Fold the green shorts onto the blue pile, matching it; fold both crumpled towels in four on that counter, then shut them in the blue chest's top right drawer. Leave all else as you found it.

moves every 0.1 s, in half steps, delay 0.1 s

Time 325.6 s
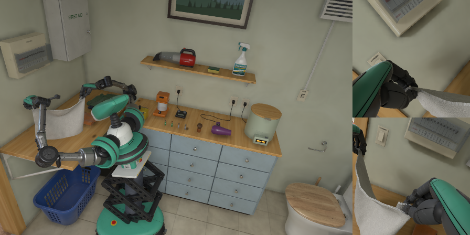C532 R355707627456588482414465538000t521547623i525558628m505547623r488547622l472549609e428719693 L297707575463588529573547450000t516454623i522442626m504447624r487450622l473448609e358720480

R477504518489532496500 L515504478498486498500
R477504516489532496500 L518502479498488498500
R477506516489532498500 L516504482498488498500
R477506516489530498500 L516504482500486498500
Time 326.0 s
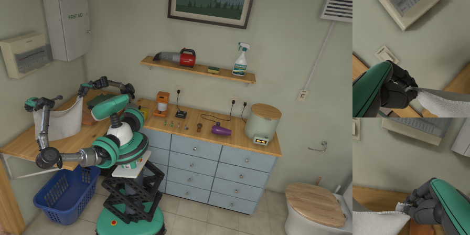C532 R350708631454588485425471560000t521548623i525558628m505547623r488547622l472549609e423716691 L301708570461589524578546457000t516454623i522442626m504447624r487450622l473448609e361719477

R477504516490528500500 L516506482500486498500
R476504512492526502500 L517504484498488498500
R476504512492526502500 L517504484498488498500
R478504511492526502500e490478484 L517504484498488498500
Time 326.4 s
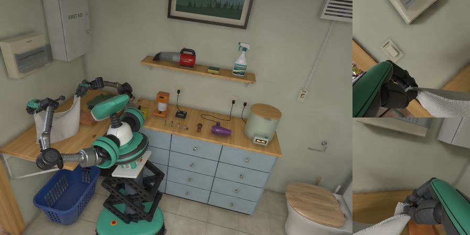C532 R344709634451586489439475576000t521548623i525558628m505547623r488547622l472549609e419714688 L304709566460589519582545464000t516454623i522442626m504447624r487450622l473448609e362719476

R477504509492526502500e499472486 L518504488498490498500
R479502509492524502500e493478485 L518502490500490498500
R479504509494522501500e490480484 L518504488500490498500
R477504507494522501500e494478485 L516504488498490498500
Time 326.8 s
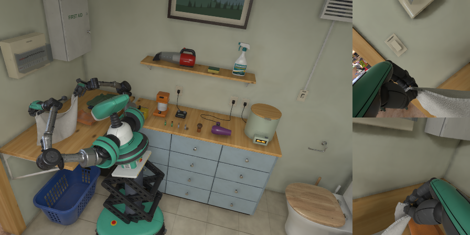C532 R340710636449585492452479585000t520547623i525558627m505547623r488547622l472549609e417709685 L308710564460590516585544470000t516454623i522442626m504447624r487450622l473448609e364718474

R479502507494522501500e488482482 L516502490498490500500
R481502506494520501500e484488483 L517502492500490500500
R481504504495518503500e490484484 L515504493500492498500
R482502504495518503500e494482483 L513502493498492498500
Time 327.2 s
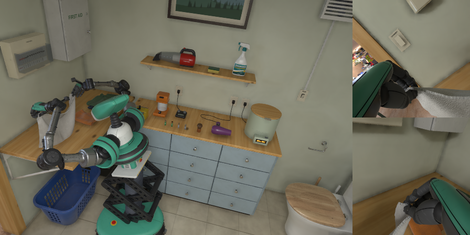C532 R334711638446584497468483593000t520548623i525558627m504548623r488547622l472549609e415705681 L311711561459590512587543476000t516454623i522442626m504447624r487450622l473448609e365717474

R484502504494516501500e492484483 L513502495498492498500
R484502504496516501500e488488484 L513502495500492498500
R486502503496514501500 L512500497500494500500
hold
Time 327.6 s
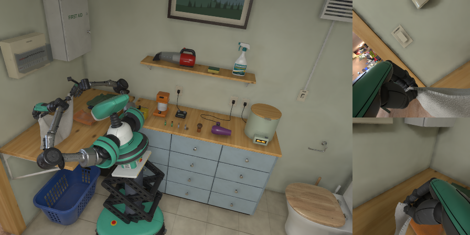C532 R331712638445584500478486597000t520548623i525558627m504548623r488547622l472549609e413703678 L314712560459591510588542480000t516454623i522442626m504447624r487450622l473448609e365716474

L502500500
R500498500
L502498500
hold
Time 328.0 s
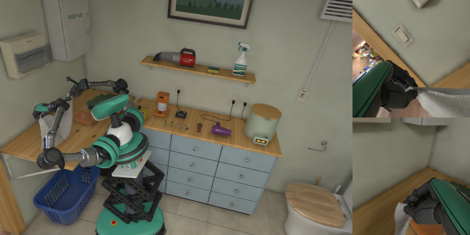C532 R331712638445584500478486597000t520548623i525558627m504548623r488547622l472549609e412703677 L314712560459591510588542480000t516454623i522442626m504447624r487450622l473448609e365716474

hold
hold
hold
hold
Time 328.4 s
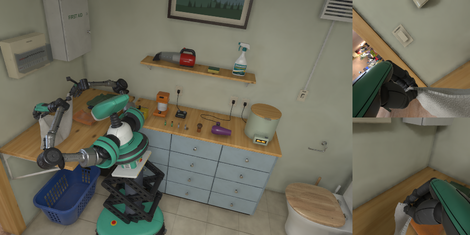C532 R331712638445584500478486597000t520548623i525558627m504548623r488547622l472549609e412703677 L314712560459591510588542480000t516454623i522442626m504447624r487450622l473448609e365716474

hold
hold
hold
hold
hold
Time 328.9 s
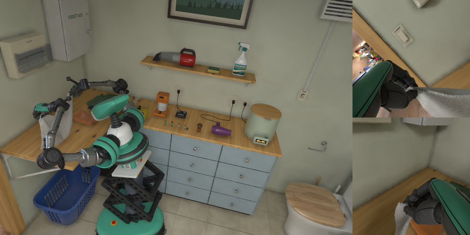C532 R331712638445584500478486597000t520548623i525558627m504548623r488547622l472549609e412703677 L314712560459591510588542480000t516454623i522442626m504447624r487450622l473448609e365716474

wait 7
R493514504497506503500 L491514498500500502500
R483528508495510505500 L481528496501500506500
R475532508495510505500e496504499 L473532498502500508500
R471530509495510505500e499494494 L471530500501500506500
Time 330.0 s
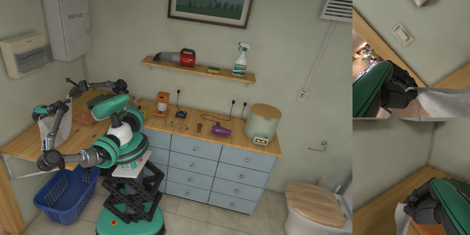C532 R327717640443582501485489598000t520548623i525558627m504548623r488547622l472549609e411704677 L309718560455589510587546480000t516454623i522442626m504447624r487450622l473448609e365719473

R467528510e492498494 L466530504
R461526509498502502500e485506495 L461528507502500502500
R455530510e480512494 L455530510
R451530511 L451530511
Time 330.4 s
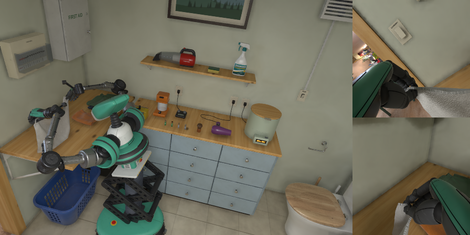C532 R319723642442581501487489599000t520548623i525558627m504548623r488547622l472549609e408705676 L301723561454588511586547481000t516454623i522442626m504447624r487450622l473448609e363722473

R453532511 L451532511
R455534510 L455534510
R457536510 L457536510e490504510
R459538509 L459536509e490508509
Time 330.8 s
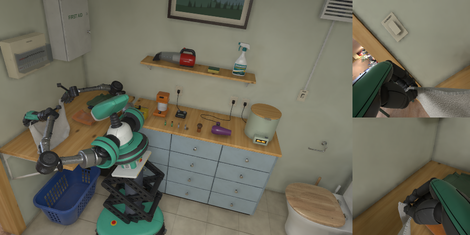C532 R308732644442581501487489599000t520548623i525558627m504548623r488547622l472549609e403708674 L290732564455588511586547481000t516454623i522442626m504447624r487450622l473448609e360724476

R459538509 L461538509e488510511
R459540509 L459540509
R461540509 L461540509
R465540508 L463540508
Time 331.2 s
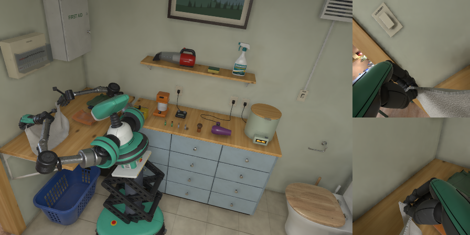C532 R300740646442581501487489599000t520548623i525558627m504548623r488547622l472549609e398712673 L282740566455588511586547481000t516454623i522442626m504447624r487450622l473448609e357727478

R467540508 L465540508
R467542508 L467542510
R467544508 L469546507
R471544507 L471544507
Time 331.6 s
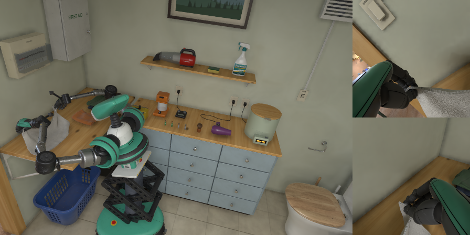C532 R292749648442581501487489599000t520548623i525558627m504548623r488547622l472549609e393717671 L274750567455588511586547481000t516454623i522442626m504447624r487450622l473448609e354731481

R482528504 L482526504
hold
L504498499
hold
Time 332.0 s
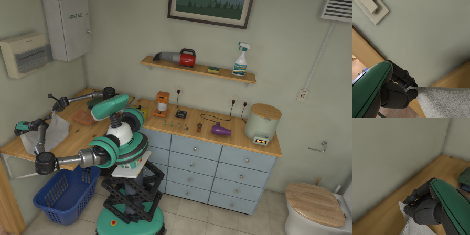C532 R290753648442581501487489599000t520548623i525558627m504548623r488547622l472549609e392719670 L272753568454588511586547481000t516454623i522442626m504447624r487450622l473448609e353732482

hold
hold
hold
hold
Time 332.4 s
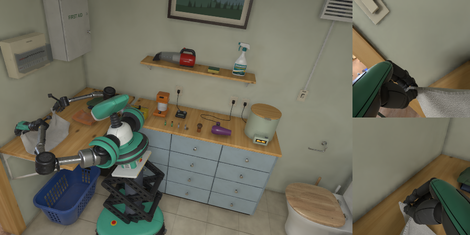C532 R290753648442581501487489599000t520548623i525558627m504548623r488547622l472549609e392719670 L272753568454588511586547481000t516454623i522442626m504447624r487450622l473448609e353732482

hold
hold
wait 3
R490486502 L491488504500500502500
R481474504498500502500 L481480506
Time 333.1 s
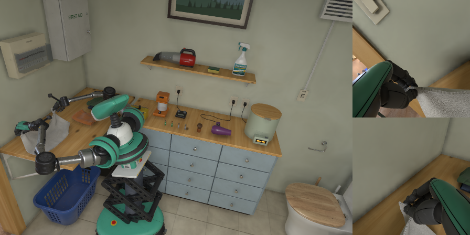C532 R289752648442581501487489599000t520548623i525558627m504548623r488547622l472549609e392719670 L271752568454588511586547481000t516454623i522442626m504447624r487450622l473448609e353732482

R477472505 L475480508500500502500e493486516
R477474505501500504500 L475482508501500504500
R475476506 L475484506
R473478506499500504500 L475486508501500504500
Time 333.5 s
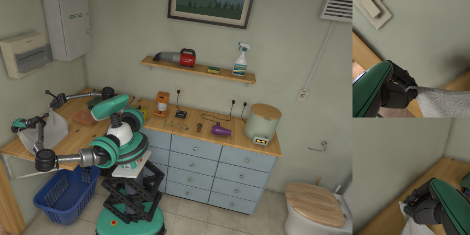C532 R282746650440580501487490599000t520547623i525558627m504548623r488547622l472549609e389718666 L265748570452587511585549481000t516454623i522442626m504447624r487450622l473448609e351730486

R473482506 L473490506501500504500
R471486507 L473494506501500504500
R469488507 L473494506501500504500
R469490507 L471494507501500504500
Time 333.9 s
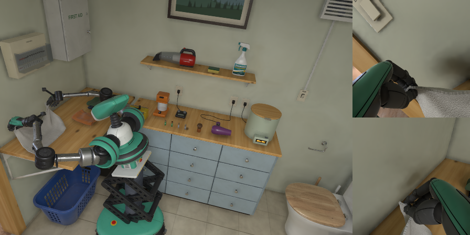C532 R277743651439579500487490599000t520547623i525558627m504548623r488547622l472549609e386719662 L259747571450586511584551481000t516454623i522442626m504447624r487450622l473448609e350730490

R467490508 L469496507501500504500
R469492507e483500469 L471498507501500504500
R481496504 L482498504
R496496501
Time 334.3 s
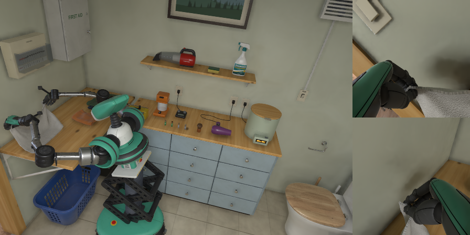C532 R270742653439579500487490599000t520547623i525558627m504548623r488547622l472549609e383719656 L253747573449585512583553481000t516454623i522442626m504447624r487450622l473448609e348730493

hold
hold
hold
R500500500
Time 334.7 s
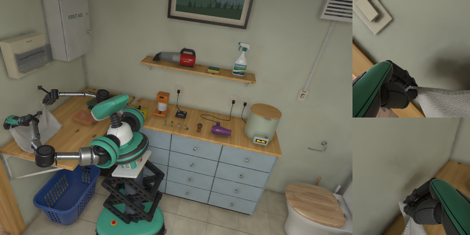C532 R270742653439579500487490599000t520547623i525558627m504548623r488547622l472549609e383719656 L253746573448585512583553481000t516454623i522442626m504447624r487450622l473448609e348730493

hold
hold
hold
hold
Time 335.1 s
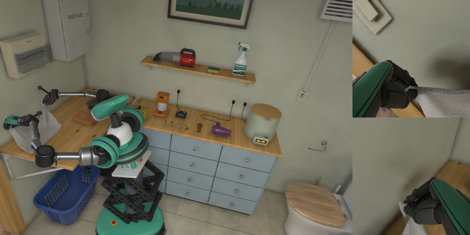C532 R270742653439579500487490599000t520547623i525558627m504548623r488547622l472549609e383719656 L253746573448585512583553481000t516454623i522442626m504447624r487450622l473448609e348731493

hold
R495494489 L496498491
R489490480 L491496479
R488490474 L490496474
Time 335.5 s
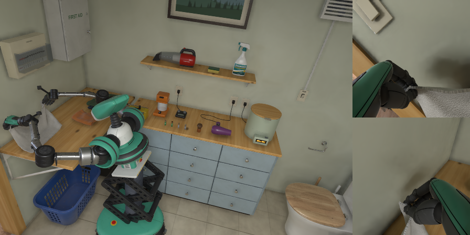C532 R269740650439579500487490599000t520547623i525558627m504548623r488547622l472549609e382719653 L252746570448585512583553481000t516454623i522442626m504447624r487450622l473448609e348731492

R488490474 L490496474e506496488
R488488476 L490496476e504496491
R489488478 L490494476e504498491
R488488476 L488496476
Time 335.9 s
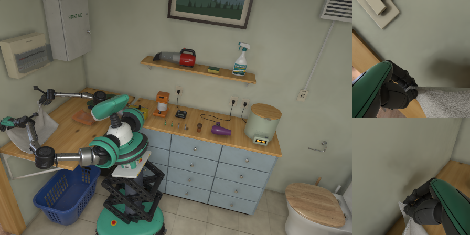C532 R266738645439579500487490599000t520547623i525558627m504548623r488547622l472549609e379719646 L249745565448585512583553481000t516454623i522442626m504447624r487450622l473448609e349730490

R488490476 L488496476
R493496485 L494498485
hold
hold
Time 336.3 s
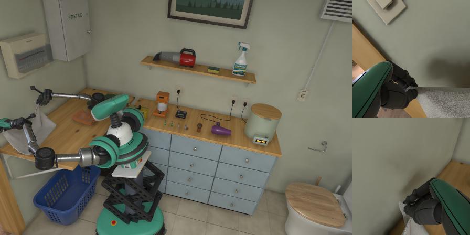C532 R265737642439579500487490599000t520547623i525558627m504548623r488547622l472549609e378720641 L248745562448585512583553482000t516454623i522442626m504447624r487450622l473448609e350731489

hold
hold
hold
hold
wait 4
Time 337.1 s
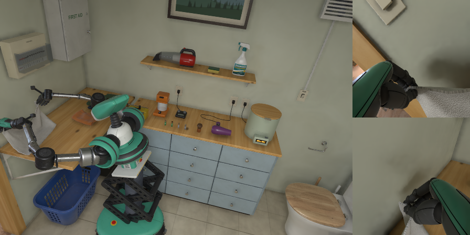C532 R265737642439579500487490599000t520547623i525558627m504548623r488547622l472549609e378720641 L248745562448585512583553481000t516454623i522442626m504447624r487450622l473448609e350731489

hold
R515478501 L513474501
R527458500 L523448501
R535450502 L531436499500500498500
R539454501 L534442498
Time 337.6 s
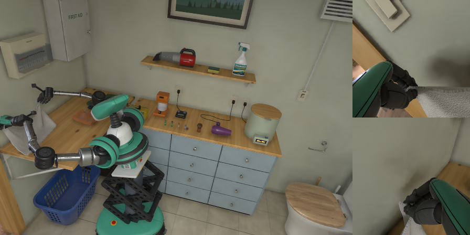C532 R270729642439579501487490599000t520547623i525558627m504548623r488547622l472549609e380716646 L253735562449585512583552481000t516454623i522442626m504447624r487450622l473448609e351728488

R539460501e525468529 L537450500e510476490
R541464501e526472531 L539454499500500498500e515476493
R548464501502498498500e526474533 L543456500
R551466501 L549458501499500496500
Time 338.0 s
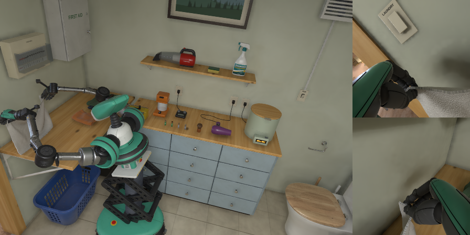C532 R278723643439579501487489599000t520547623i525558627m504548623r488547622l472549609e386710653 L261726562450586512584551481000t516454623i522442626m504447624r487450622l473448609e354723486

R558466501502498498500 L556460502
R562470502 L560464501499500496500
R562472502502498498500 L562466500499500496500
R562476502501498496500 L562472502499500496500
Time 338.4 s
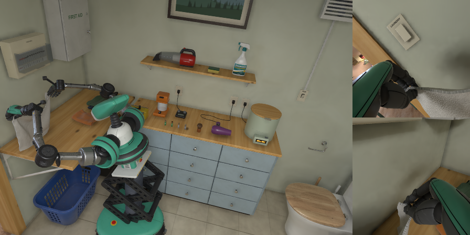C532 R291716643440580501485488598000t520548623i525558627m504548623r488547622l472549609e393706662 L274718562452587512585549481000t516454623i522442626m504447624r487450622l473448609e356720483

R562482502501498496500e536486533 L562478502497500497500
R562486500e538486532 L560484501497500495500
R560492501501496496500 L558490501499500494500
R556496502501494496500 L555496500
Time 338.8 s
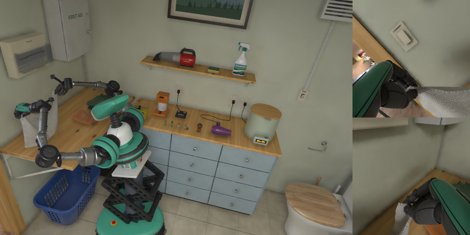C532 R307713643442581500483487598000t520548623i525558627m504548623r488547622l472549609e401704669 L288715563455588511586547481000t516454623i522442626m504447624r487450622l473448609e359718480

R554498502503496495500 L553498500499500496500e514490489
R553498500503496497500 L553498500499500494500
R553498500502494498500 L553498500499500494500
R554498502501496496500 L553498500
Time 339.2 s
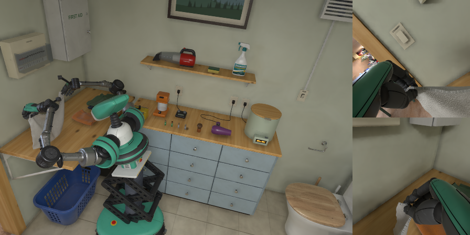C532 R318713644443582500479486597000t520548623i525558627m504548623r488547622l472549609e408704676 L300715563457590510588544481000t516454623i522442626m504447624r487450622l473448609e362717477

R554496502503496495500e533496519 L551496501499500496500
R551498501503496495500e533496519 L551498499499500494500
R551498499503496495500e529500518 L551498499499500494500
R551498499503494497500e529502518 L551498501
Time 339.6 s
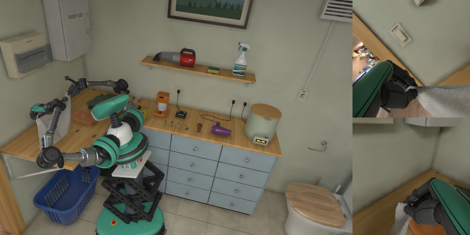C532 R328712644445584500476484596000t520548623i525558627m504548623r488547622l472549609e415704680 L310714563460591510589542480000t516454623i522442626m504447624r487450622l473448609e364716476

R549500501502494498500 L549500501499500496500
R548498501502496498500 L549498499497500495500
R547498499503496495500 L547498499497500495500
R545498498503496495500 L543498500499500496500
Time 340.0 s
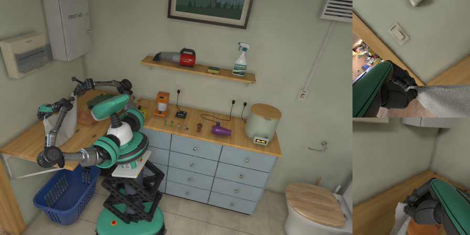C532 R339712644447585499472483594000t520548623i525558627m504548623r488547622l472549609e421705684 L321714563462592508590539480000t516454623i522442626m504447624r487450622l473448609e365714475

R529500500 L527498500
L510500500500500498500
hold
hold
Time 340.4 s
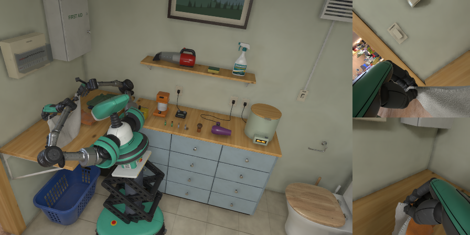C532 R343713644448585500471483594000t520548623i525558627m504548623r488547622l472549609e423706685 L324714563463593509590538480000t516454623i522442626m504447624r487450622l473448609e365714475

hold
hold
hold
hold
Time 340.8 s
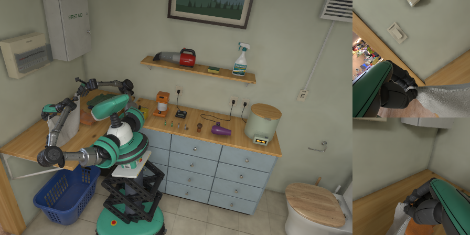C532 R343713644448585500471483594000t520548623i525558627m504548623r488547622l472549609e422706685 L325714563463593509590538480000t516454623i522442626m504447624r487450622l473448609e365714475

hold
hold
hold
hold
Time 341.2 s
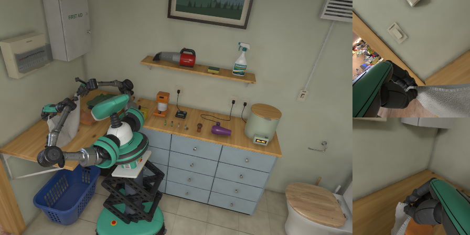C532 R343713644448585500471483594000t520548623i525558627m504548623r488547622l472549609e422706685 L324714563463593509590538480000t516454623i522442626m504447624r487450622l473448609e365714475

hold
hold
hold
hold
